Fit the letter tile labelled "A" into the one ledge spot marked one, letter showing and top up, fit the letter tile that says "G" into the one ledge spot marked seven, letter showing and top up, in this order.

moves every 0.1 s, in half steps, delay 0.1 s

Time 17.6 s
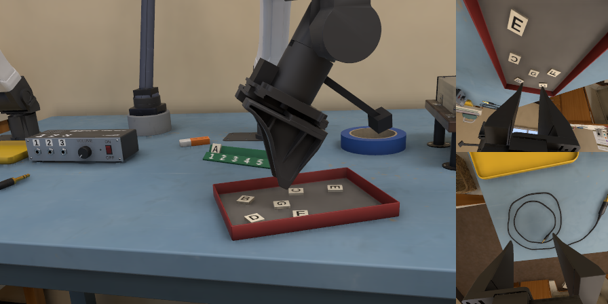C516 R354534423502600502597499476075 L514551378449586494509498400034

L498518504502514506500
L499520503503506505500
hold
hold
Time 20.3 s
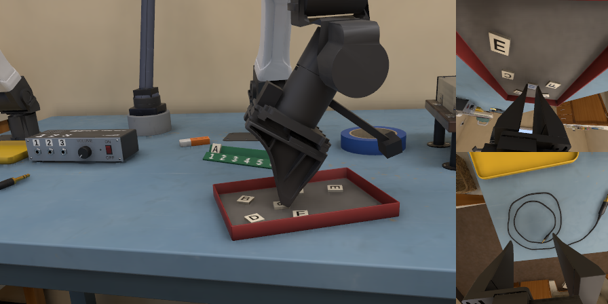C516 R354534423502600502597499476075 L515558378448586498500497400017

L520420551520458461500
L524428575527442445500
L523448597534428434500
L524474617540420428500
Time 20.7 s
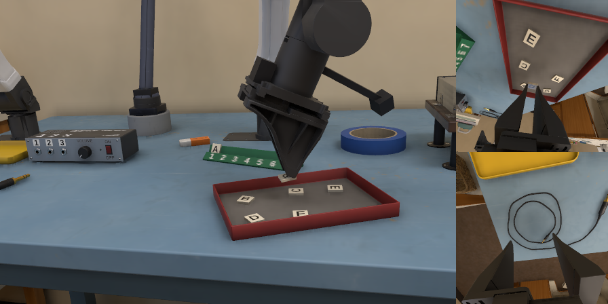C516 R354534423502600502597499476075 L516548383462592497515504401017

L530492630547416425500
L532498633550416421500
L532496629549416420500
L528494624545420422500
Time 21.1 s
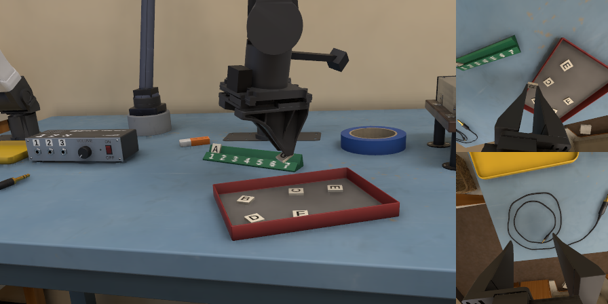C516 R354534423502600502597499476075 L517547399491599510549513414017

L525494619545424425500
L521500605540434432500
L517506586533448444500
L510516560523462457500
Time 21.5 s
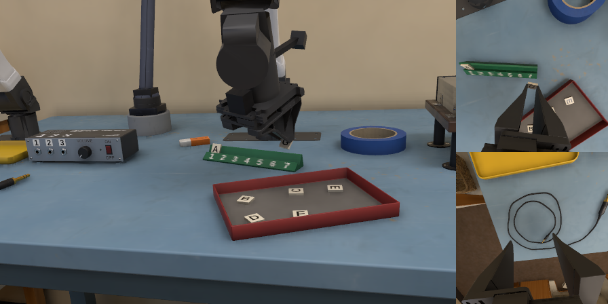C516 R354534423502600502597499476075 L519547413515594529576508436017

L506526536513476473500
L503528519
L503526512505494490500
hold
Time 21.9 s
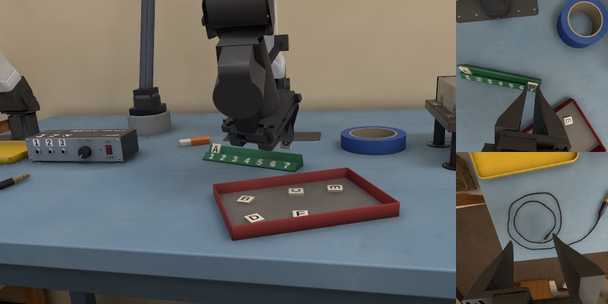C516 R354534423502600502597499476075 L520549418522590538584503446017

hold
hold
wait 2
L506518498498502494500
L508526495497502492500
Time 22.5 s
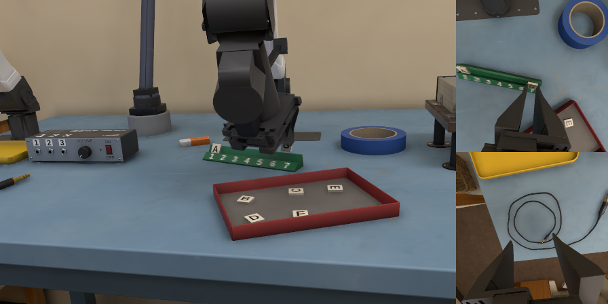C516 R354534423502600502597499476075 L520551419522590538585502447017

L510532496496502490500
L510532496
L506530498500500493500
L504524502
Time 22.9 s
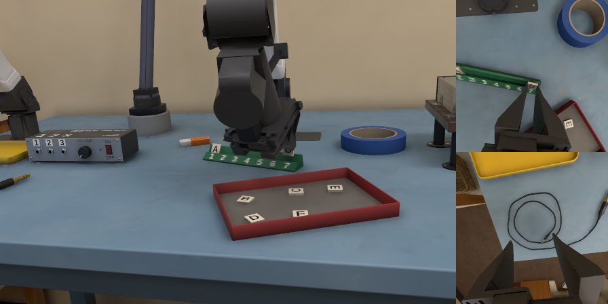C516 R354534423502600502597499476075 L521553418524590537584500446017

L503518501501500494500
L502514503
hold
hold
